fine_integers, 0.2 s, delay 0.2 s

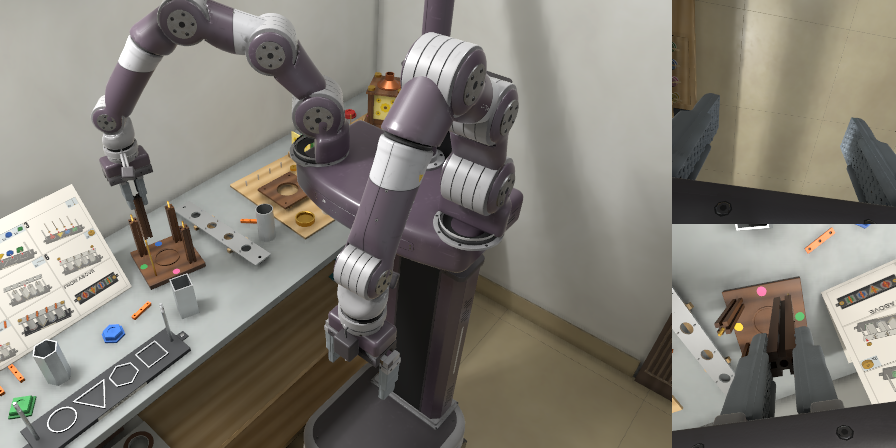R 357 -490 293, 0 0 -100, 97 -24 0, 19. L 388 208 332, 0 0 -100, 0 100 0, 94. Base. Camera 817 555 1108, -56 -52 -65, -67 74 -1
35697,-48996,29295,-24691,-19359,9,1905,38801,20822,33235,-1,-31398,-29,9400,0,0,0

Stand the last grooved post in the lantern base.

35177,-51170,28554,-24719,-19389,-16,0,38825,20858,33219,-1,-31396,-31,9400,-2,-10,-2
